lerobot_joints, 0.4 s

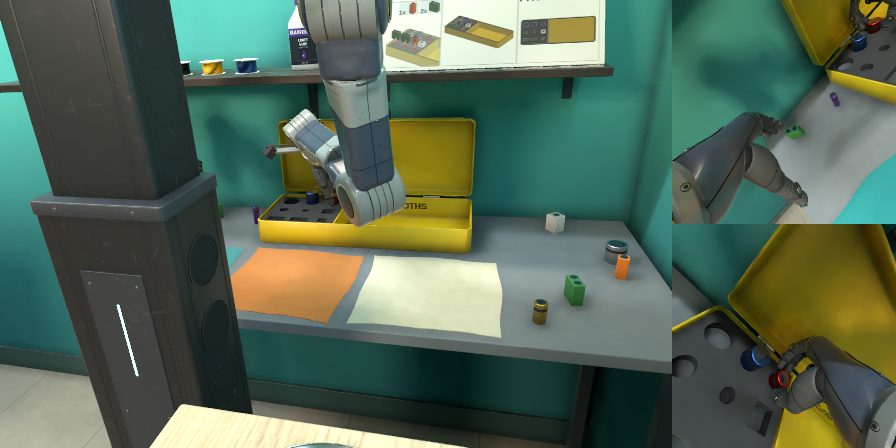R joints -6 22 -33 77 -22 -66 36, 543 -36 70, 11 -18 -98, 99 8 10, 32, tips 15 23 125, 24 70 125, 7 70 125, -10 40 66, -21 39 59. L joints 3 10 30 102 22 -85 -46, 448 314 117, 0 0 -100, -96 27 0, 96, tips 15 12 123, 21 -106 124, 4 -106 125, -13 -107 122, -28 -104 102. Torso joints 600. Base. Camera -551 -370 480, 88 27 -39, 26 -96 -6
{"right_j1.pos": -6.1, "right_j2.pos": 21.6, "right_j3.pos": -32.9, "right_j4.pos": 77.4, "right_j5.pos": -21.7, "right_j6.pos": -65.8, "right_j7.pos": 36.3, "right_grip.pos": 33, "right_thumb_x.pos": 14.6, "right_thumb_y.pos": 23.2, "right_thumb_z.pos": 124.7, "right_index_x.pos": 23.7, "right_index_y.pos": 70.0, "right_index_z.pos": 125.0, "right_middle_x.pos": 6.7, "right_middle_y.pos": 69.6, "right_middle_z.pos": 124.9, "right_ring_x.pos": -9.5, "right_ring_y.pos": 39.8, "right_ring_z.pos": 65.7, "right_little_x.pos": -21.0, "right_little_y.pos": 39.0, "right_little_z.pos": 59.3, "left_j1.pos": 2.8, "left_j2.pos": 10.1, "left_j3.pos": 30.4, "left_j4.pos": 101.7, "left_j5.pos": 22.4, "left_j6.pos": -85.3, "left_j7.pos": -46.3, "left_grip.pos": 100, "left_thumb_x.pos": 15.0, "left_thumb_y.pos": 12.0, "left_thumb_z.pos": 123.1, "left_index_x.pos": 21.1, "left_index_y.pos": -105.7, "left_index_z.pos": 124.2, "left_middle_x.pos": 4.0, "left_middle_y.pos": -106.2, "left_middle_z.pos": 125.3, "left_ring_x.pos": -12.5, "left_ring_y.pos": -106.9, "left_ring_z.pos": 121.5, "left_little_x.pos": -28.1, "left_little_y.pos": -104.4, "left_little_z.pos": 102.2, "t1.pos": 600.0, "forward.pos": 0.0, "left.pos": 0.0, "turn_left.pos": 0.0}

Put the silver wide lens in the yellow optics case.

{"right_j1.pos": -4.6, "right_j2.pos": 20.5, "right_j3.pos": -32.2, "right_j4.pos": 83.3, "right_j5.pos": -20.5, "right_j6.pos": -69.6, "right_j7.pos": 32.8, "right_grip.pos": 36, "right_thumb_x.pos": 14.6, "right_thumb_y.pos": 21.3, "right_thumb_z.pos": 124.2, "right_index_x.pos": 23.7, "right_index_y.pos": 72.6, "right_index_z.pos": 125.0, "right_middle_x.pos": 6.7, "right_middle_y.pos": 72.2, "right_middle_z.pos": 124.9, "right_ring_x.pos": -9.6, "right_ring_y.pos": 40.1, "right_ring_z.pos": 65.0, "right_little_x.pos": -20.8, "right_little_y.pos": 39.0, "right_little_z.pos": 59.3, "left_j1.pos": 2.8, "left_j2.pos": 10.0, "left_j3.pos": 30.4, "left_j4.pos": 101.8, "left_j5.pos": 22.4, "left_j6.pos": -85.3, "left_j7.pos": -46.3, "left_grip.pos": 100, "left_thumb_x.pos": 15.0, "left_thumb_y.pos": 12.0, "left_thumb_z.pos": 123.1, "left_index_x.pos": 21.1, "left_index_y.pos": -105.7, "left_index_z.pos": 124.2, "left_middle_x.pos": 4.0, "left_middle_y.pos": -106.2, "left_middle_z.pos": 125.3, "left_ring_x.pos": -12.6, "left_ring_y.pos": -106.9, "left_ring_z.pos": 121.5, "left_little_x.pos": -28.2, "left_little_y.pos": -104.4, "left_little_z.pos": 102.2, "t1.pos": 600.0, "forward.pos": 0.1, "left.pos": 0.1, "turn_left.pos": 0.0}
